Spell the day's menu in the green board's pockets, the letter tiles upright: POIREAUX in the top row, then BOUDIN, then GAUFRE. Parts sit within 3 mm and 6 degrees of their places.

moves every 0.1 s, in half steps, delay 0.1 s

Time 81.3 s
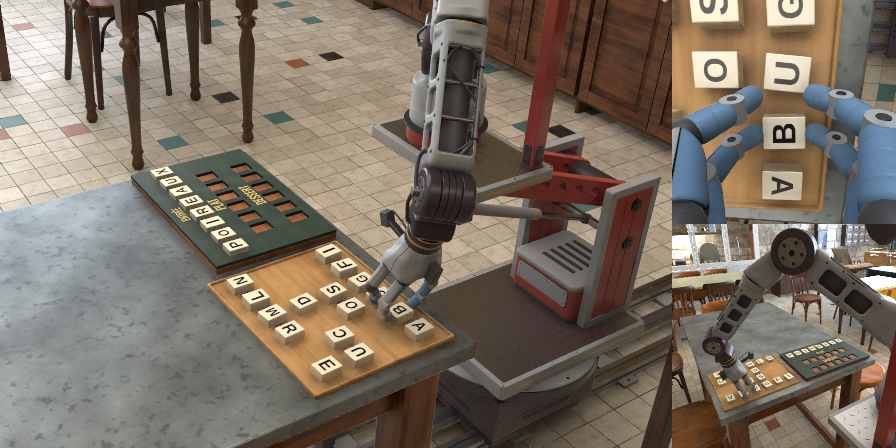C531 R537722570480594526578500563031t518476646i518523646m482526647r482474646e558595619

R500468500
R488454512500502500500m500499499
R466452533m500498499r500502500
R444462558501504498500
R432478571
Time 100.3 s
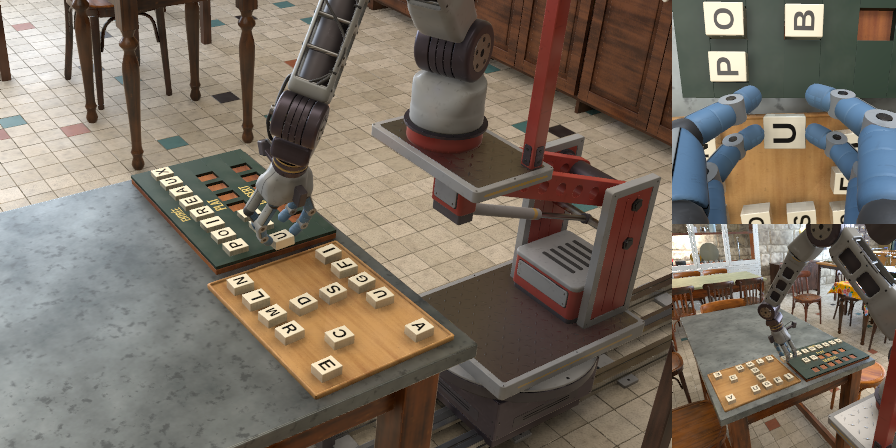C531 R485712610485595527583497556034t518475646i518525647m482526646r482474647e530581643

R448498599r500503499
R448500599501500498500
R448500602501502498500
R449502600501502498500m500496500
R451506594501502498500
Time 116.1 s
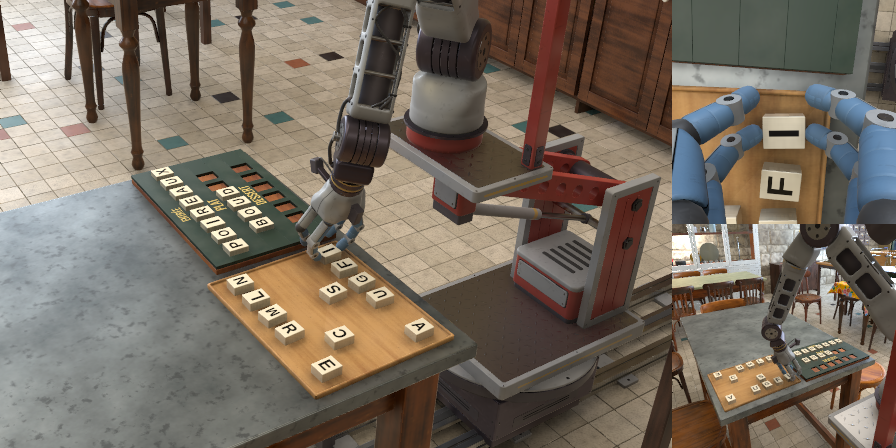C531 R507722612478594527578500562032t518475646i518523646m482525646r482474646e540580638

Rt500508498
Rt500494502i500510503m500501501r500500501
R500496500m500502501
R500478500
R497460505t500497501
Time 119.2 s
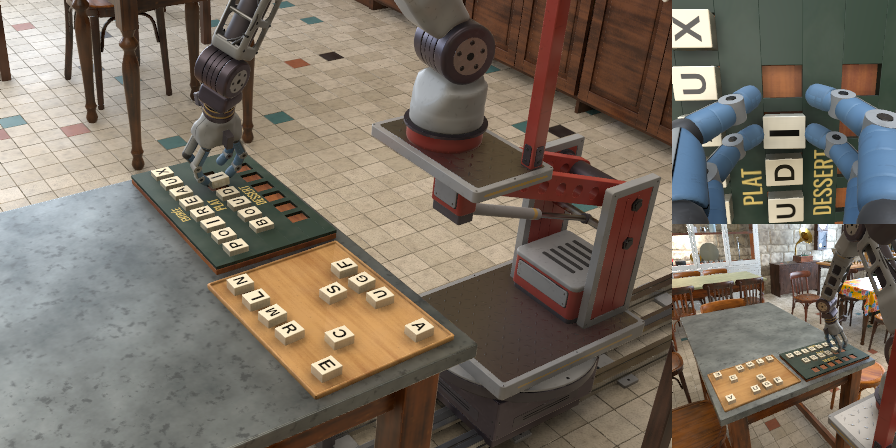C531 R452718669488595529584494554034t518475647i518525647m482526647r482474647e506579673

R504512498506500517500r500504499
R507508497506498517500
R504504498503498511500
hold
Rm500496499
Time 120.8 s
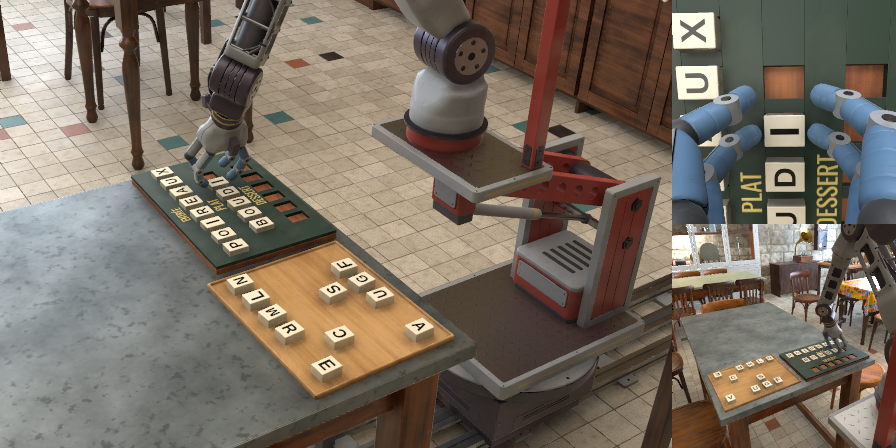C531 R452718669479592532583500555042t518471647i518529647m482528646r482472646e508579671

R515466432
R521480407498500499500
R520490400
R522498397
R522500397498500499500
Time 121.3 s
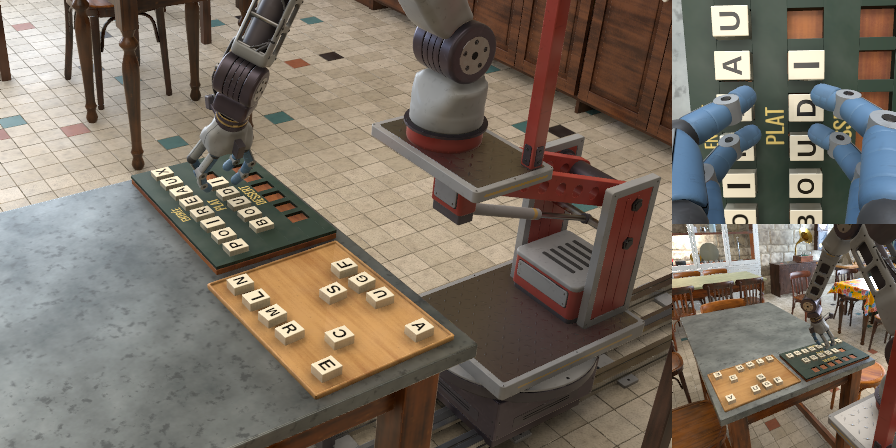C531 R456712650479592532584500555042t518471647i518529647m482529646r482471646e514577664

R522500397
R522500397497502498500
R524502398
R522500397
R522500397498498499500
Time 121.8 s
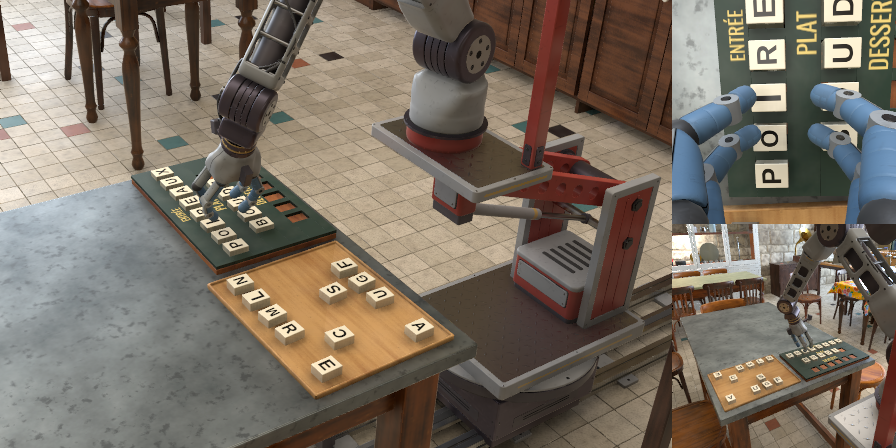C531 R462712624480593531584500554042t518471647i518529647m482529646r482471646e518582651

R522500397
R523500399498500499500
R523502399
R521508403497500498500
R520516412
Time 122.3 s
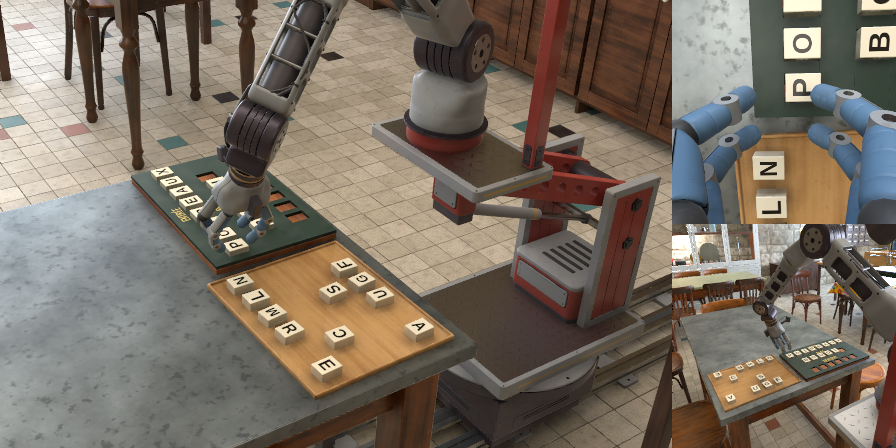C531 R468712598480593530584500554042t518471647i518529647m482529646r482471646e521589638

R514522438
R508526463
R502520485
hold
hold
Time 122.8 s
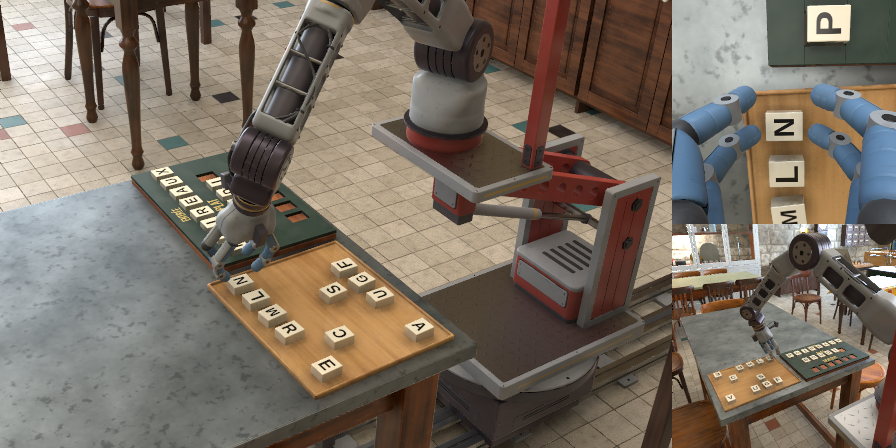C531 R471717586481594529584500555042t518471647i518529647m482529646r482471646e522598630

hold
R499508502
R499516502500502500500
R499524502
R500524500
R500518500
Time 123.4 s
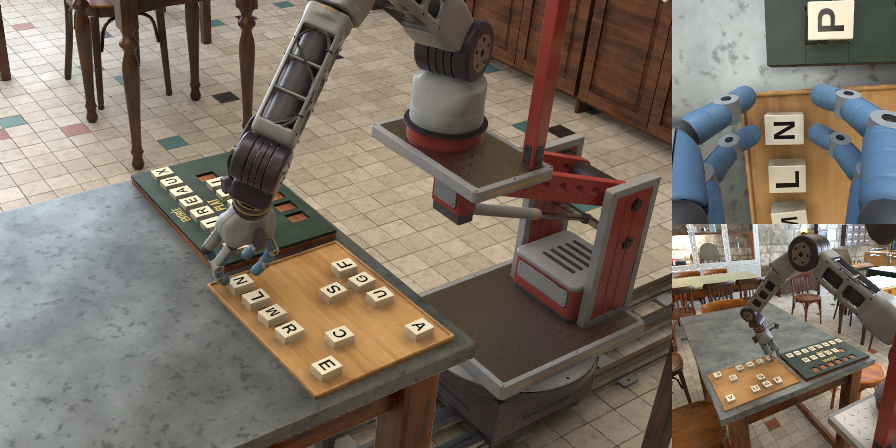C531 R470720587481594529584500554042t518471647i518529647m482529646r482471646e521599629

hold
hold
hold
Rt500504500i500496500m500497500r500503500
Rt500503499i500496499
Rt500507498i500490498m500491498r500509498
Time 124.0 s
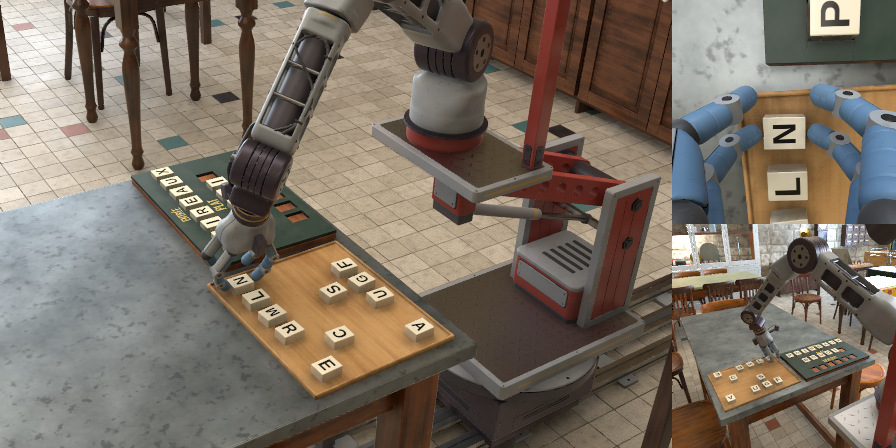C531 R470722587481594529584500554039t518473647i518527647m482527646r482472646e521600628

Rt500501500i500499500m500499500r500502500
Rt500502500i500497500m500497500r500504499
Rt500498501i500503501m500500501r500500501
R500488500
R500468500m500499500r500501500
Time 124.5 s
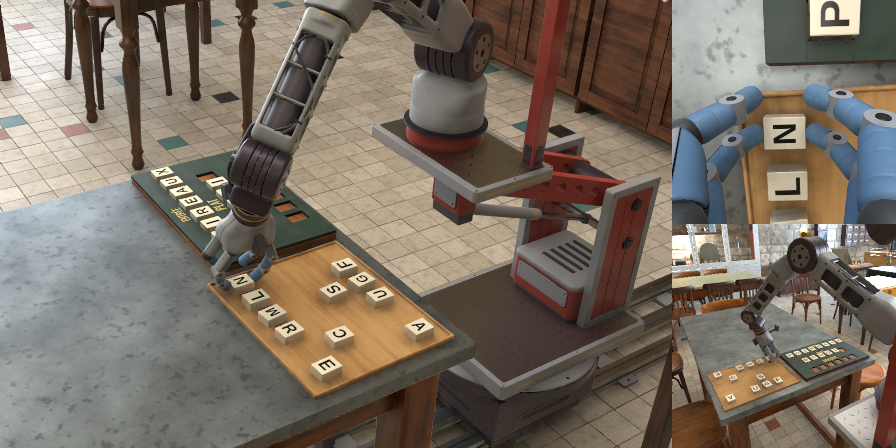C531 R470722587481594529584500554032t518476646i518524646m482526647r482474647e521600628

R495454516
R487452546499500497500m500498500
R478462575
R474478594499500497500r500502500
R474492601
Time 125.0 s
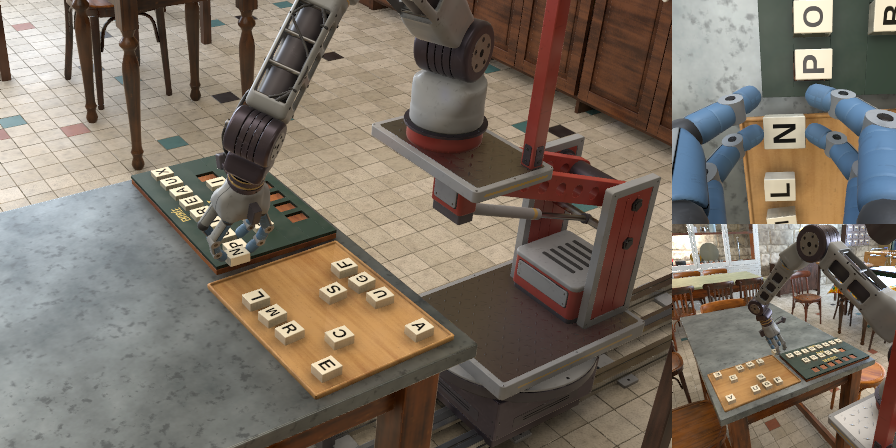C531 R467712597483594528584499554034t518475646i518525646m482526647r482474647e521592636

R472498605501500498500m500498499
R472500605501500498500m500497499
R471500604499500497500r500502499
R472500605499500497500
R472500605r500503499
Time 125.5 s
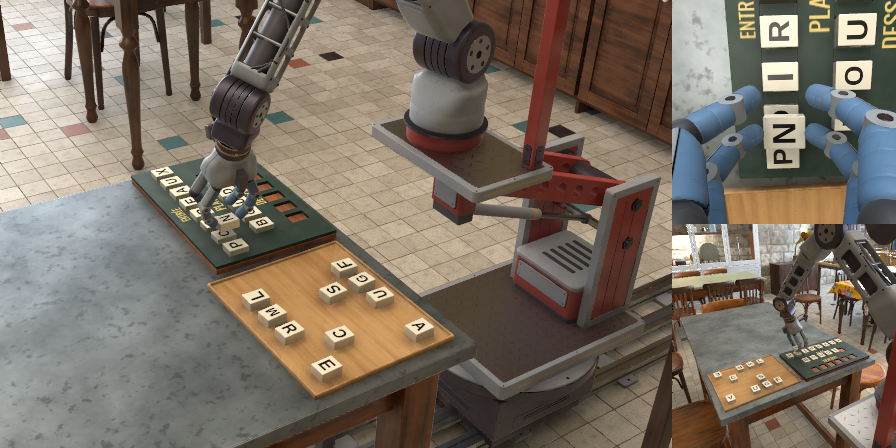C531 R460712623484595528584498554034t518475646i518525646m482526647r482474647e517583649

R473500603501500498500
R473500603502500497500
R471500604
R472500605501500498500
R472500605499500497500
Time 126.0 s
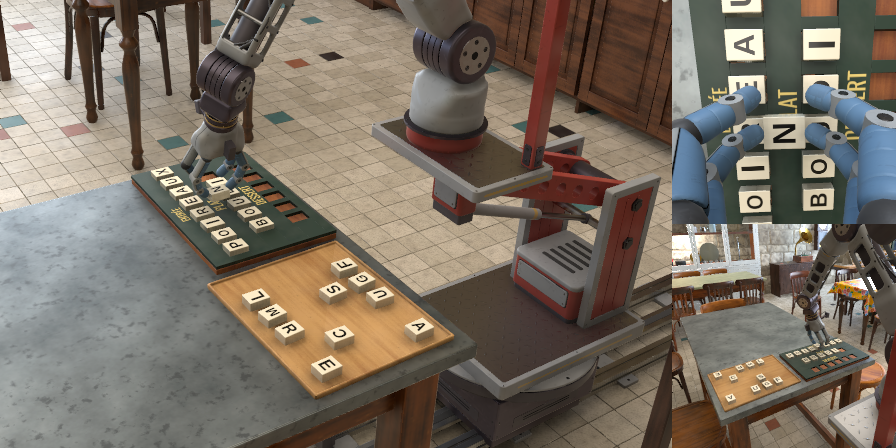C531 R453712649486595528584496554034t518475646i518525646m482526647r482474647e512579663

R471500604m500497499
R473504600501500498500r500504499
R474510594501500498500
R480518577
R486526550
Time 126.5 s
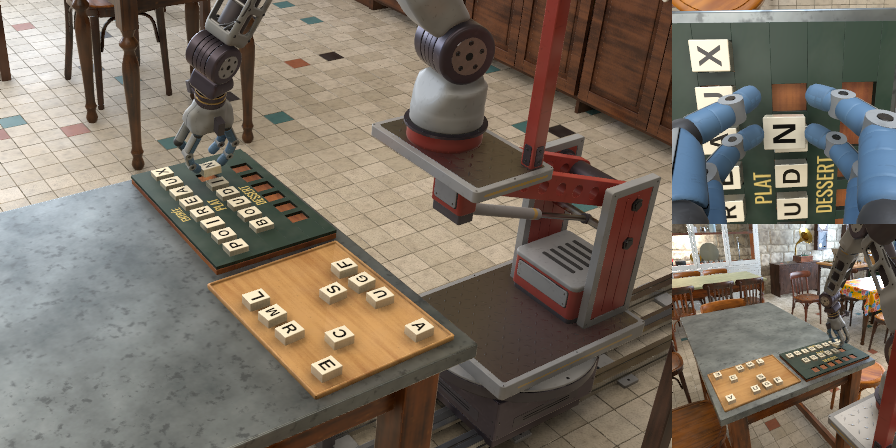C531 R447713674488595528584494554034t518475646i518525646m482526646r482474647e507577677

R496524523501500498500
R498514508
hold
hold
hold
R500504500m500496499
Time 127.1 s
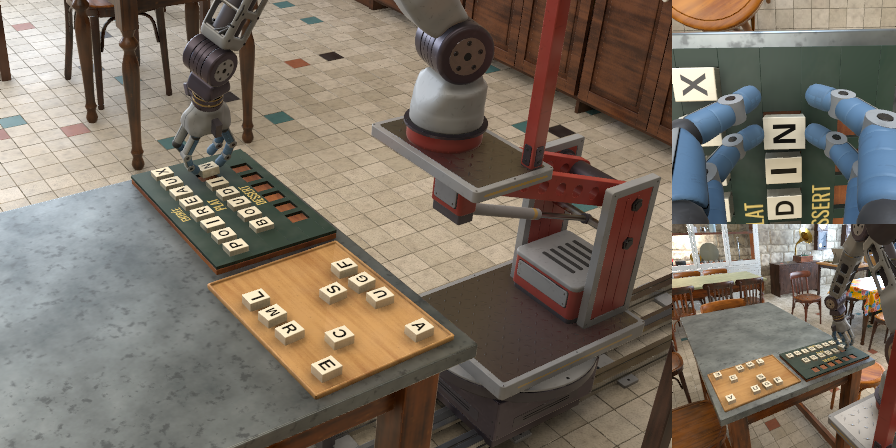C531 R445717679489595528584494554034t518475646i518525646m482526646r482474646e503579679

R498506499502500501500
R498510499m500496500
R497508498502500504500r500504500
R500510500504500512500
R505512499506500517500
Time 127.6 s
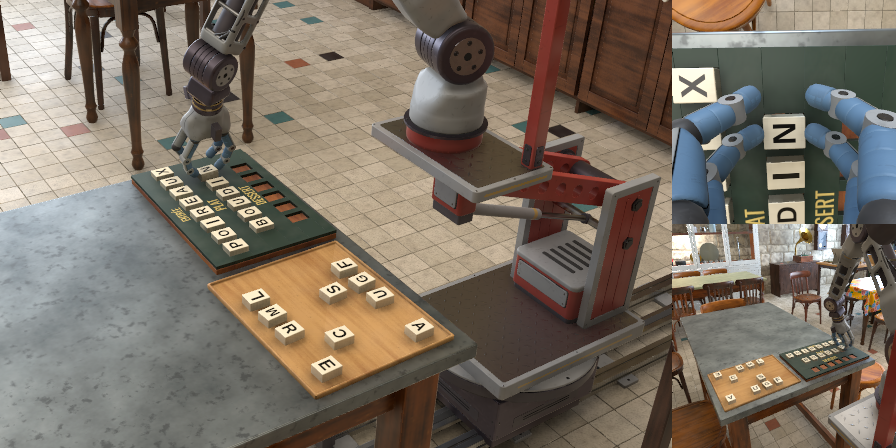C531 R445719679487595529584494554034t518475646i518525646m482526647r482475647e502580678

R507508497505500515500r500504499
Rm500496499
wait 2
Rt500498500i500502500m500498499r500503499
Rt500496500i500504500m500501499r500500499
Rr500499499
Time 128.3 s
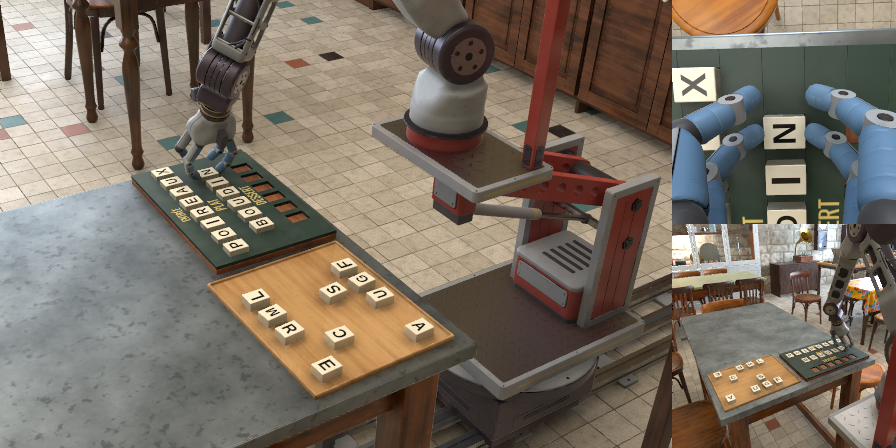C531 R446720678480593532584500554035t518474646i518525646m482525647r482475647e503580676

Rm500501499
Rm500501500r500498500
Rm500502500
R500496500r500498500
R500484500r500498500
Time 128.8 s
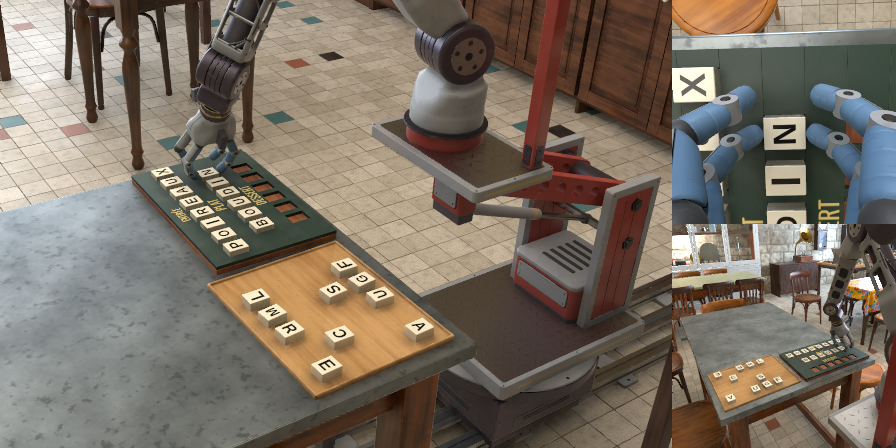C531 R446720678480593532584500554042t518471646i518529646m482527646r482473646e503580676

R506468494
R524462472497498501500
R546466446
R564478424498496499500m500501501r500500501
R574490416
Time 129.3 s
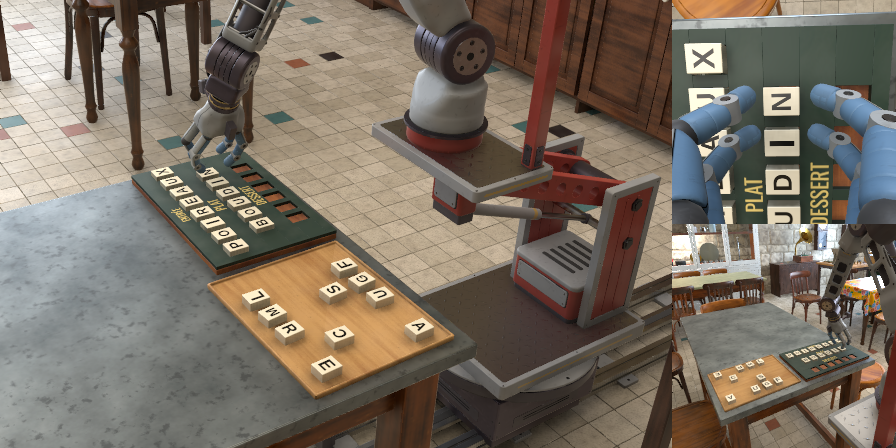C531 R452713671479593531584501555042t518471646i518529646m482528646r482471646e510575675

R577498411
R579500412500498500500
R577502411498496499500
R578502412
R577500411499496497500
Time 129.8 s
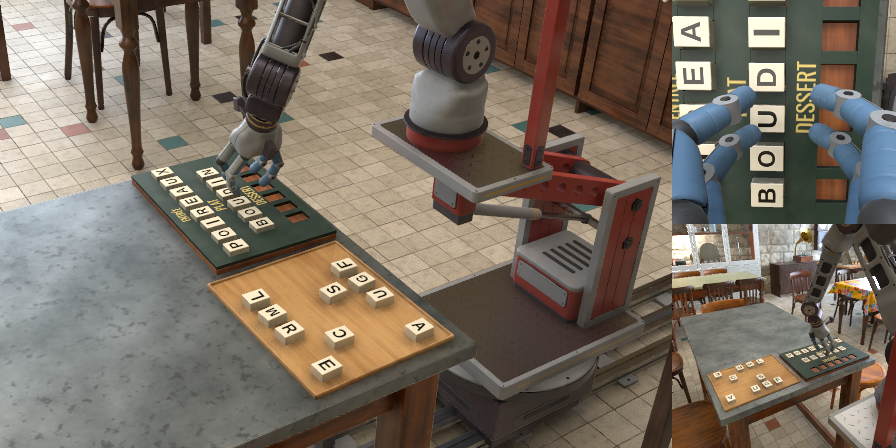C531 R471712649478593530582501557042t518471646i518529646m482529647r482471647e521573664

R578500409
R577500411498496499500
R578502412497498498500
R577500411497498498500
R577500411499496497500
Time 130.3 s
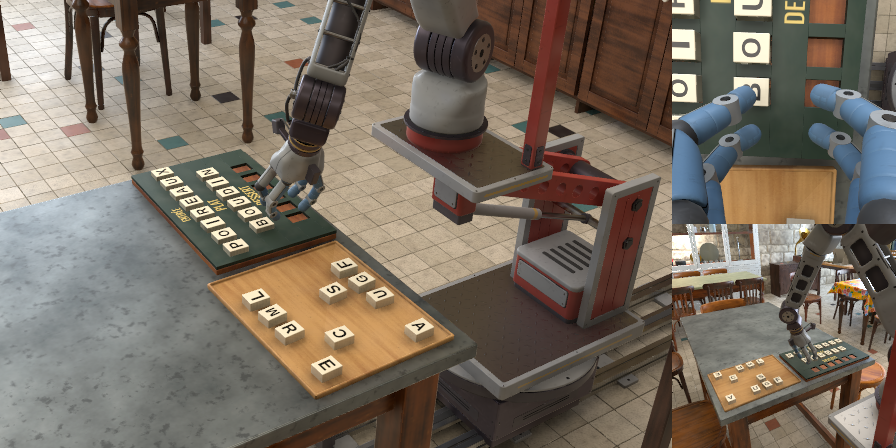C531 R491712627478593529580500559042t518471646i518529646m482529647r482471647e532573652

R577500411
R577500411498496499500
R577502411
R576502412498498499500
R570508418499498497500
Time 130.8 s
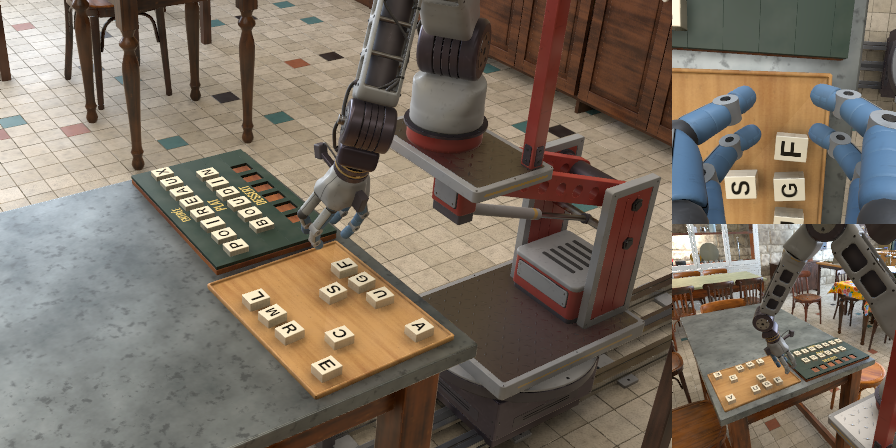C531 R510712604478593528579500562042t518471646i518529646m482529647r482471647e543577641

R561514429499496497500
R543522451
R525526473498498499500
R509520489
hold
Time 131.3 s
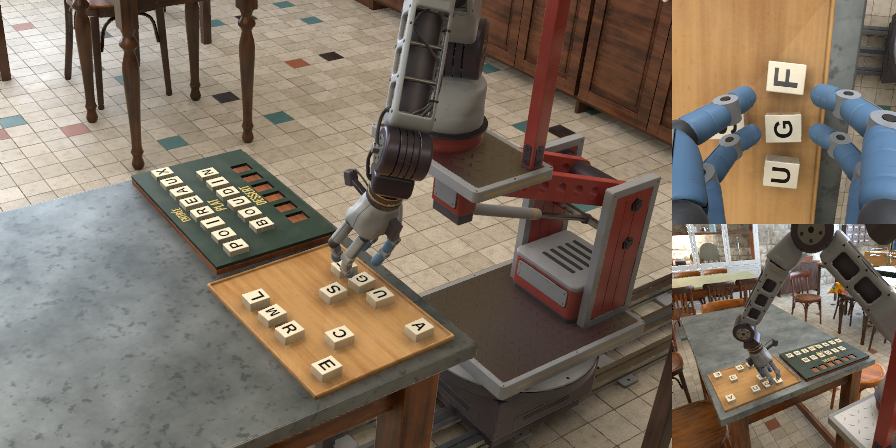C531 R522717591478594527577500563042t518471646i518529646m482529647r482471647e550583631

hold
hold
hold
R500508500
R498518499
R498526499
